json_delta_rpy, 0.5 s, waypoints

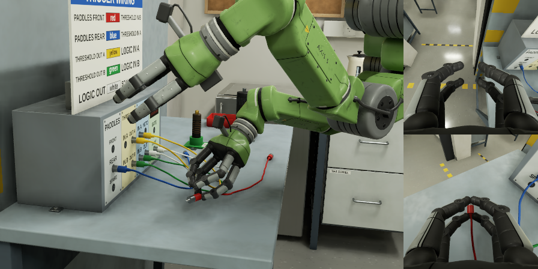R 441 207 943, 45 63 -63, 84 -54 6, 0, tips 18 -6 146, 18 6 146, -18 9 146, -18 -10 146. L 493 470 1164, 79 -1 -62, 0 -100 1, 26, tips 18 21 147, 18 -21 147, -18 -21 147, -18 21 147. Base. Camera 239 1187 1300, 20 -95 -23, -98 -21 3

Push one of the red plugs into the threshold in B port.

{"right": {"position": {"x": 63.2, "y": -23.6, "z": 21.9}, "rotation": {"roll": -1.9, "pitch": -2.5, "yaw": -20.8}, "thumb": {"thumb_x": 0.0, "thumb_y": 3.5, "thumb_z": -1.9}, "index": {"index_x": 0.0, "index_y": -4.0, "index_z": -2.0}, "middle": {"middle_x": 0.0, "middle_y": -5.0, "middle_z": -1.7}, "ring": {"ring_x": 0.0, "ring_y": 4.9, "ring_z": -1.8}}, "left": {"position": {"x": -0.2, "y": 0.2, "z": -0.1}, "rotation": {"roll": 0.1, "pitch": 0.0, "yaw": 0.0}, "index": {"index_x": 0.0, "index_y": 0.3, "index_z": 0.0}, "middle": {"middle_x": 0.0, "middle_y": -0.1, "middle_z": -0.1}, "ring": {"ring_x": 0.0, "ring_y": 0.1, "ring_z": -0.1}}, "base": {"forward": 0.2, "left": 0.1, "turn_left": 0.0}}
